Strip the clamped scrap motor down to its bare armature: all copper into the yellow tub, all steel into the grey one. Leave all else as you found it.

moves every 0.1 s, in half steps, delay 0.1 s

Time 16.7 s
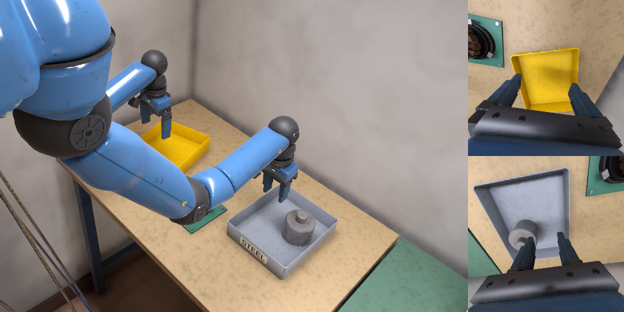C539 R543701461507600507424501565045e487652397 L457698520500600500429500571094e404659463

R393488529495476503500
R393492529495474503500
R393496529497474504500
R391498528497476504500
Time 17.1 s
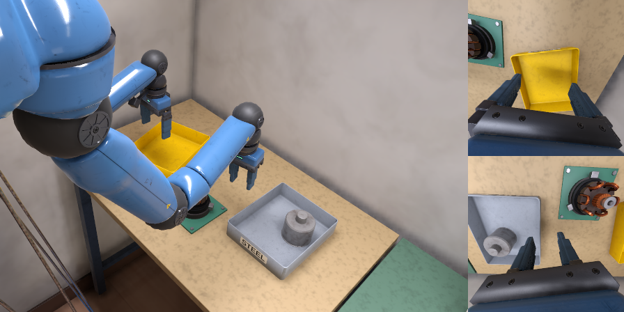C539 R522699467504600505414501551045e479655397 L457698520500600500429500571094e404659463

R391502526497478504500
R397510527498480502500
R407518525498484502500
R435528517498488502500
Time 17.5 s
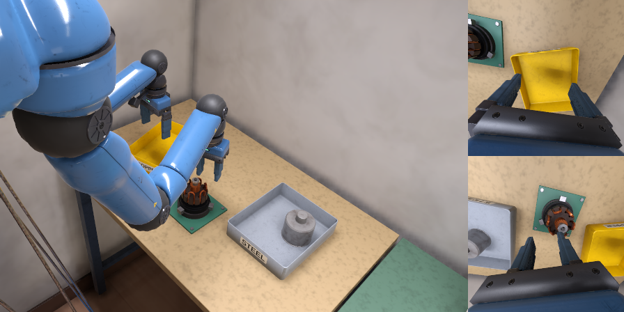C539 R496701473502600504406501535045e468657398 L457698520500600500429500571094e404659463

R466536509500494502500
R489538504
R498534502
R500520498
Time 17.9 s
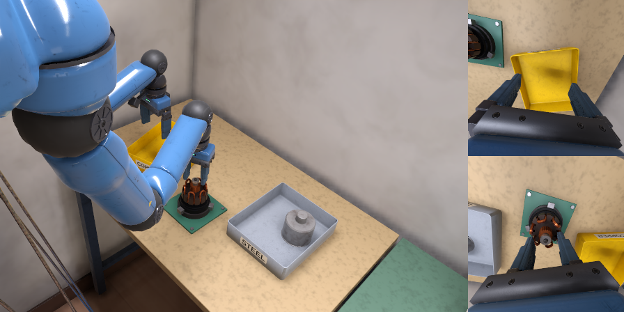C539 R492709475501600503405500532045e466658397 L457698520500600500429500571094e404659463

hold
hold
hold
R500500500500498500460
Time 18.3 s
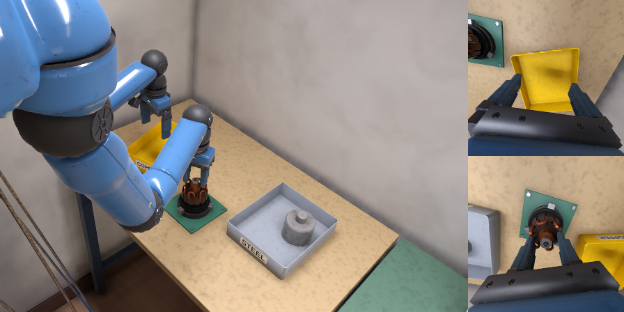C539 R492710475501600503405500532045e466658397 L457698520500600500429500571094e404659463

R500500500500498500460
R500500500500500500460
hold
R500498500500500500460
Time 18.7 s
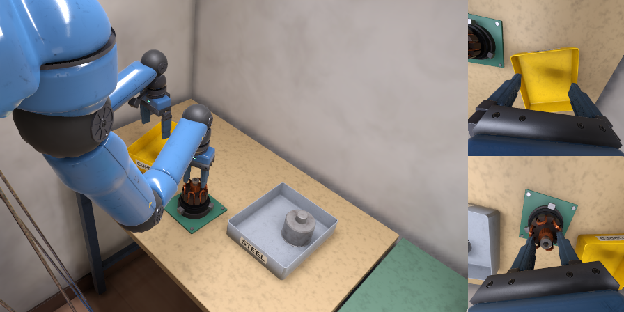C539 R492710475501600503405500532029e466658397 L457698520500600500429500571094e404659463

R500498500500500500471
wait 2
R500496500
R500486500
R500474500
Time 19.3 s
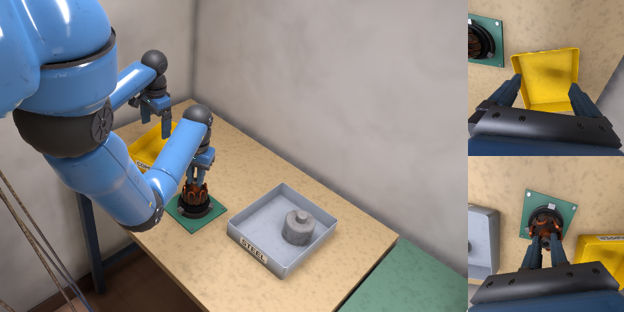C539 R492710475501600503405500532021e466658397 L457698520500600500429500571094e404659463

R502456500
R510454497500502500500
R534464487500506500500
R561478481500510500500
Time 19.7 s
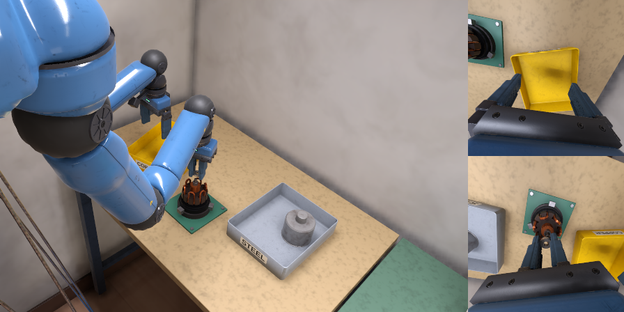C539 R494702474501600504405500533021e467657398 L457698520500600500429500571094e404658463

R586496476500514500500
R599512472498516500500
R602528468498520500500
R597536470500522500500
